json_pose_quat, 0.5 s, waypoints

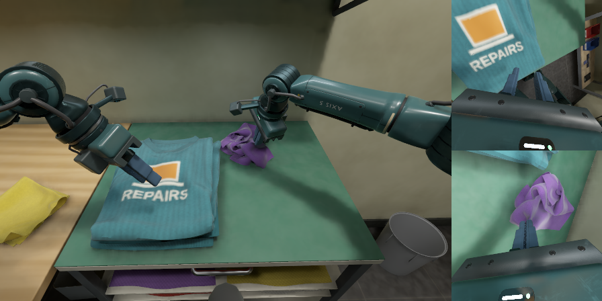R 617 -92 900, 33 10 -94, 89 31 34, 2. L 400 147 976, 8 -47 -88, -51 -77 37, 32. Base. Head 0 40. Camera 114 0 1281, 77 0 -64, 0 -100 0
{"right": {"position": [0.617, -0.092, 0.900], "rotation": [0.105, 0.570, 0.802, 0.140], "gripper": 0.002}, "left": {"position": [0.400, 0.147, 0.976], "rotation": [0.224, 0.936, -0.250, 0.104], "gripper": 0.032}, "base": [0.000, 0.000, 0.000], "head": [0.001, 0.698]}

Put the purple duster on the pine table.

{"right": {"position": [0.513, -0.130, 0.907], "rotation": [0.061, 0.699, 0.707, 0.090], "gripper": 0.004}, "head": [0.000, 0.696]}
